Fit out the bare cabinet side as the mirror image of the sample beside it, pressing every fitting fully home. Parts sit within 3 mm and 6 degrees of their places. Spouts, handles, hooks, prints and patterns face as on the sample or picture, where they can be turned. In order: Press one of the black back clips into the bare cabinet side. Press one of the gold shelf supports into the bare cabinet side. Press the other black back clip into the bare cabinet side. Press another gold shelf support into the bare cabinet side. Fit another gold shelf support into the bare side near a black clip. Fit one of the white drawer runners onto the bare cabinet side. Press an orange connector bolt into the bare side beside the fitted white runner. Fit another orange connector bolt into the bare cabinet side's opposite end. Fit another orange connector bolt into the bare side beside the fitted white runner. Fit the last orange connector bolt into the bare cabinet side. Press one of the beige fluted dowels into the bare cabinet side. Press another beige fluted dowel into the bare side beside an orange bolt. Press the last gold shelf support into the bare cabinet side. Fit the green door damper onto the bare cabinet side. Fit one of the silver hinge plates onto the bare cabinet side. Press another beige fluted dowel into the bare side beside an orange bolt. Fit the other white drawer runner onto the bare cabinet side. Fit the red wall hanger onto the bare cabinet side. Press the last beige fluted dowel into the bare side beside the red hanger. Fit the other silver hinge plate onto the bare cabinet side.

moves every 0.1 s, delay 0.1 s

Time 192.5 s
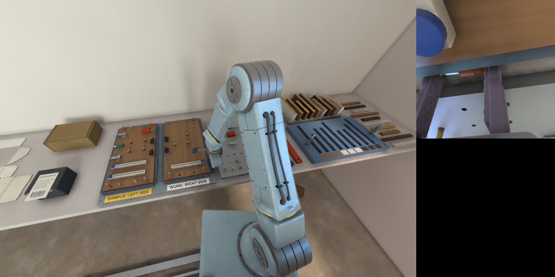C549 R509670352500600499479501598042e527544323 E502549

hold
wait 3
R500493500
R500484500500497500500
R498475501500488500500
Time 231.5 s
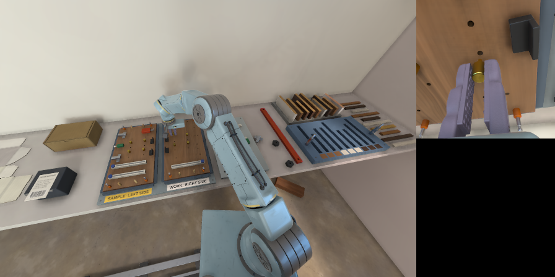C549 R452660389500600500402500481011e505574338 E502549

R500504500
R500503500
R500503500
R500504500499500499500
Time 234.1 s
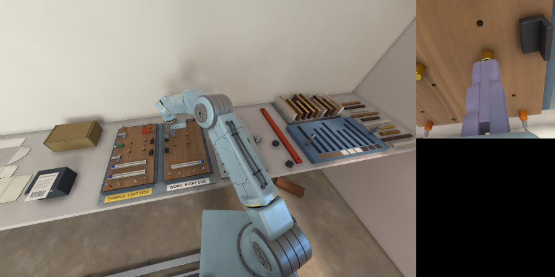C549 R454660389500600499402500481000e507574339 E502549

R501516499499499499500
R502521499498500498500
R503525498498500498500
R503526498498500498500
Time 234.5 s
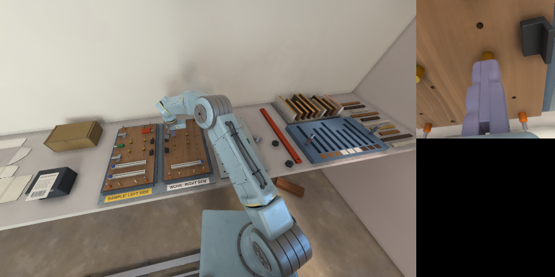C549 R453661390500600499402500481000e506575339 E502549

hold
hold
R502518499499500499500
R502509499499500499507
R506499499
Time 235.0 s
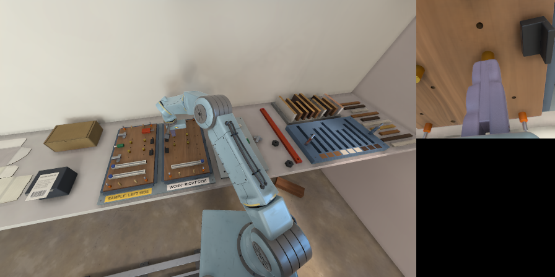C549 R453661390500600499402500481000e506574339 E502549

R514490499500500500524
R534485498
R554487495
R565493494
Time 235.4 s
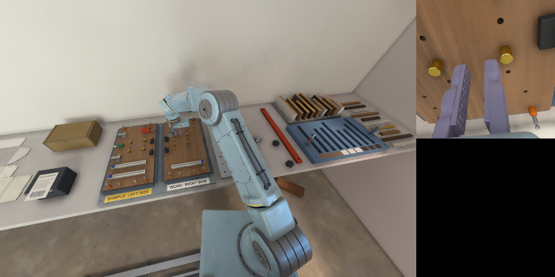C549 R464657389500600499402500481029e517564337 E502549

R566495494e545473495
R566497494
R565499494
R565500494500500499500
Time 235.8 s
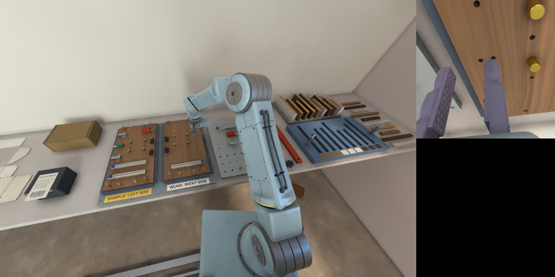C549 R493654386500600499402499481030e536553334 E502549

R566500494
R565500494
R565500495
R566501495
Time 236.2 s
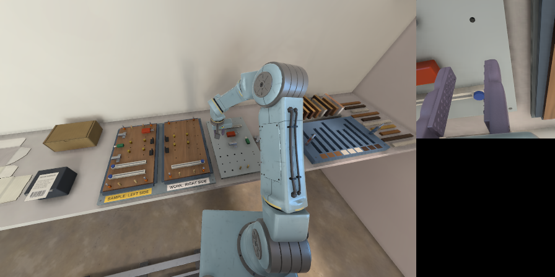C549 R522654383500600499402500481030e552547330 E502549

R564502494e538495491
R560504494e535498492
R552504495e529499494
R536504497500500499500e520500496
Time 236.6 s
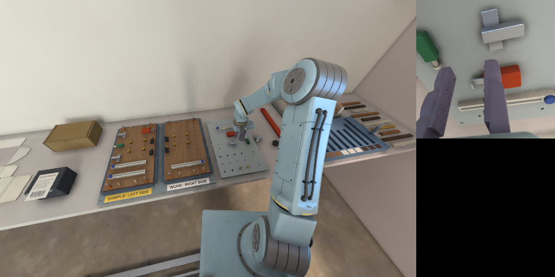C549 R548655381500600499402500481030e566545326 E502549

R524503498
R511502499
hold
hold
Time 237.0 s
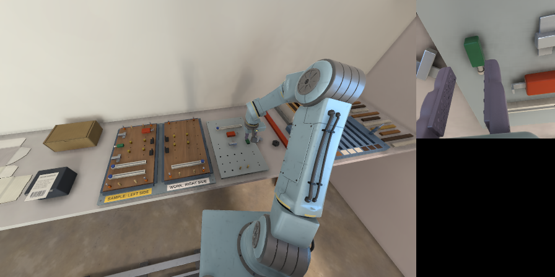C549 R557656380500600499402500481030e570546325 E502549

hold
hold
R500508504500500500492
R501516507500500501500
R501520506
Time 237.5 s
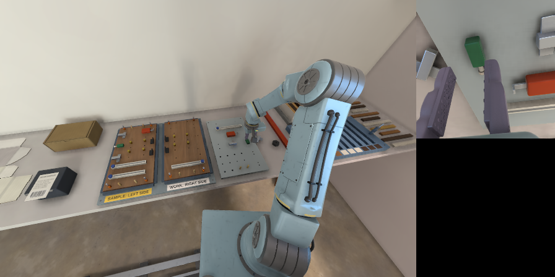C549 R557659381500600499402500480025e571548328 E502549

R501519503
R501515501
R502510501
R502505500
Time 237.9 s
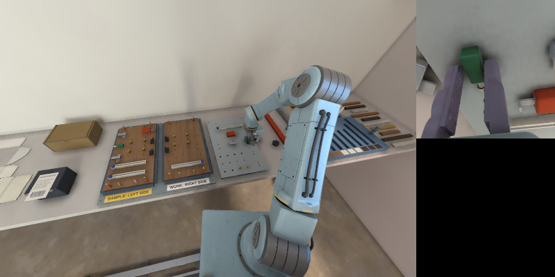C549 R558666382500600499402499480022e571552332 E502549

hold
hold
R500500500500501500478
hold
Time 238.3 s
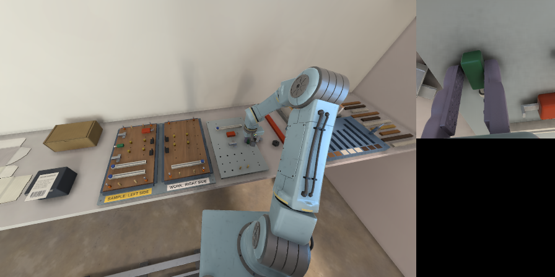C549 R558667383500600499402500481021e571552332 E502549

R500500500500500500500
hold
hold
hold
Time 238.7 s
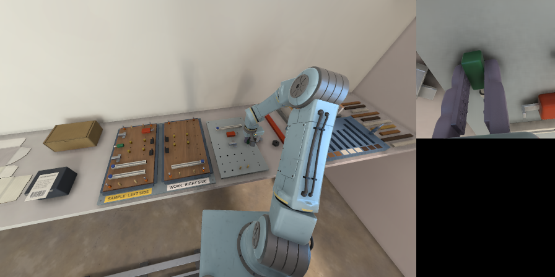C549 R558667383500600499402500481014e571552332 E502549

hold
hold
R500492500
R498484500500501500500
